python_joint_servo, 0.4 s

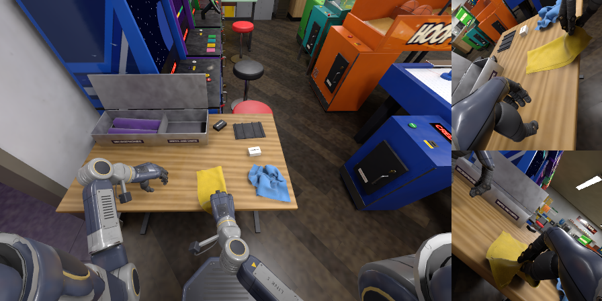R joints -9 -21 -40 100 -74 -38 70, 362 39 65, 49 11 -86, 84 19 50, 0, tips 11 39 125, 23 48 125, 4 53 127, -13 47 122, -28 49 110. L joints 62 13 -37 97 43 -93 -65, 418 271 82, 0 0 -100, -65 76 0, 37, tips 15 -21 124, 21 -73 126, 4 -73 125, -13 -73 121, -28 -75 109. Torso joints 655. Base. Head 0 52. Camera 107 1 709, 61 0 -79, 0 -100 0
right.servo_j([-0.151, -0.364, -0.693, 1.741, -1.293, -0.658, 1.226])
right.gripper.move(0.000)
right.move_thumb(0.011, 0.039, 0.125)
right.move_index(0.023, 0.048, 0.125)
right.move_middle(0.004, 0.053, 0.127)
right.move_ring(-0.013, 0.047, 0.122)
right.move_little(-0.028, 0.049, 0.110)
left.servo_j([1.074, 0.227, -0.650, 1.701, 0.753, -1.630, -1.135])
left.gripper.move(0.037)
left.move_thumb(0.015, -0.021, 0.124)
left.move_index(0.021, -0.073, 0.126)
left.move_middle(0.004, -0.073, 0.125)
left.move_ring(-0.013, -0.073, 0.121)
left.move_little(-0.028, -0.075, 0.109)
torso.move(0.655)
base.move(0.000, 0.000, 0.000)
head.move(0.001, 0.908)

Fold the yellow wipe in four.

right.servo_j([-0.107, -0.215, -0.765, 1.820, -0.864, -0.875, 0.869])
right.move_thumb(0.018, 0.066, 0.114)
right.move_index(0.020, 0.037, 0.120)
right.move_middle(0.005, 0.042, 0.122)
right.move_little(-0.028, 0.050, 0.110)
left.move_middle(0.004, -0.073, 0.126)
